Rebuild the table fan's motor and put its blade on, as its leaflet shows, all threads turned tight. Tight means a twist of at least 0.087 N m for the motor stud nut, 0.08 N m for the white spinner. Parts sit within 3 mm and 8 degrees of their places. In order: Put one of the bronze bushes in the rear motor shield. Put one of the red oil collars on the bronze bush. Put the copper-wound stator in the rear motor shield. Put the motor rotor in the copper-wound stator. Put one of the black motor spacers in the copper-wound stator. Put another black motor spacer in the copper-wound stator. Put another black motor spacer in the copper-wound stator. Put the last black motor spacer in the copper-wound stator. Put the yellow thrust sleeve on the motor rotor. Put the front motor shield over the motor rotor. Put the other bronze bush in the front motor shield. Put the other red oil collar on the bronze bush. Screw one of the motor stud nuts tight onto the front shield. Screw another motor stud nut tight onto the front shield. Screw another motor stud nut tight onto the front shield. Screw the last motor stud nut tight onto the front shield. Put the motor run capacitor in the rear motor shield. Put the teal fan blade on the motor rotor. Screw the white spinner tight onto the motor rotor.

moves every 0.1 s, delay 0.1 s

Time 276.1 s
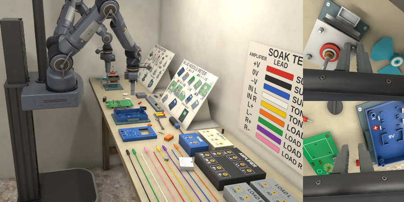C519 R480634659500600500507500400016e451515617 L432634775500600500435500576010e379517774

hold
hold
L499499499500500500510
L499499499500500500506
hold
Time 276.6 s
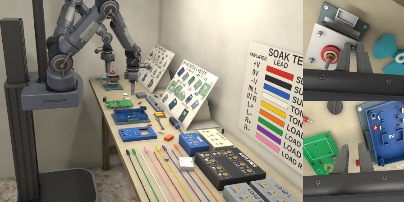C519 R480634659500600500507500400016e451515617 L432634775500600500439500579010e379517775

hold
hold
hold
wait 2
L499482499
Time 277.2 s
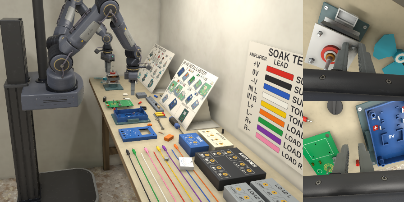C519 R480634659500600500507500400016e451515617 L432634775500600500439500579016e379517775

L499463499
L500452499
L501451498500499500503
L506459494500494500500
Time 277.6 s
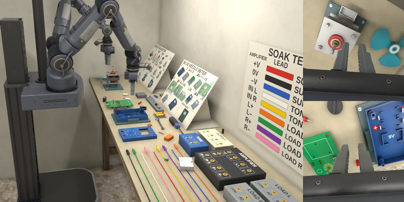C519 R480634659500600500507500400016e451515617 L432618775501600501439500579016e373511768

L512469490500488500500
L518487486500484501500
L522501484500482500500
L522509484500481500500
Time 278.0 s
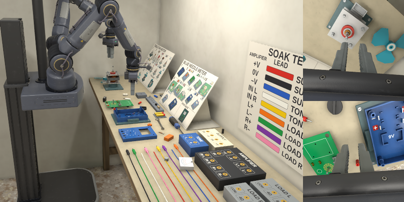C519 R480634659500600500507500400016e451515617 L439608771500600501425499567019e371507763

L522511483500481500500
L521513484500481500500
L521513484500481499500
L521512484500482499500
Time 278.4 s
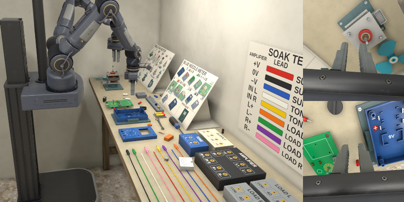C519 R480634659500600500507500400016e451515617 L449613764500600500409500542019e382511767

L522512483500481500500
L522512484500481500500
L522512483500481499500e526513501
L521512484500482499500
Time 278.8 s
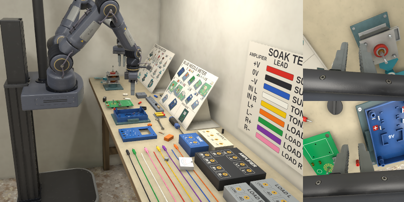C519 R480634659500600500507500400016e451515617 L459619758500600500401500515019e393516768

L521513484500481500500
L521512484500481500500
L521512484500482500500
L521512484500482499500
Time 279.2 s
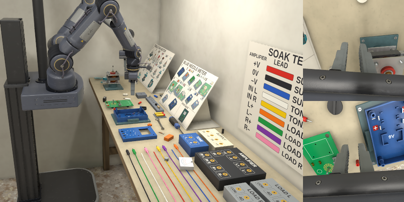C519 R480634659500600500507500400016e451515617 L469624751500600500401500487019e405521766

L521512483500481499500
L521512484501481500500
L522512485501482500500
L522512484500482499500
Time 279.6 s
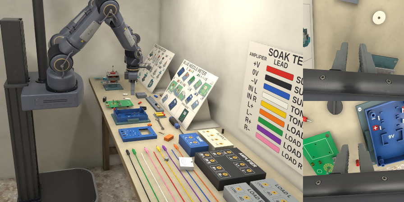C519 R480634659500600500507500400016e451515617 L479630744500600501409500459019e416526762

L521512484500482499500
L521512484500482500500
L521512484500482500500
L521512485500481499500
